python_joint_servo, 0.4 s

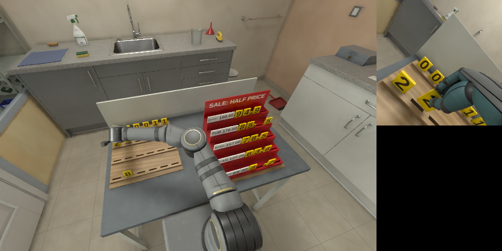R joints 2 80 77 70 -122 67 79, 609 306 76, 15 0 -99, 99 1 15, 2, tips 13 32 105, 18 48 105, 3 46 106. Torso joints 504. Base. Head -17 46. Camera 18 137 698, 67 -20 -72, -28 -96 0
arm.servo_j([0.040, 1.402, 1.352, 1.227, -2.128, 1.165, 1.375])
arm.gripper.move(0.002)
arm.move_thumb(0.013, 0.032, 0.105)
arm.move_index(0.018, 0.048, 0.105)
arm.move_middle(0.003, 0.046, 0.106)
torso.move(0.504)
base.move(0.000, 0.000, 0.000)
head.move(-0.288, 0.799)

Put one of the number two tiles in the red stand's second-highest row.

arm.servo_j([0.378, 1.274, 1.468, 1.623, -2.069, 1.232, 1.397])
arm.gripper.move(0.000)
arm.move_thumb(0.014, 0.038, 0.103)
arm.move_index(0.018, 0.045, 0.105)
arm.move_middle(0.004, 0.044, 0.106)
head.move(-0.290, 0.799)
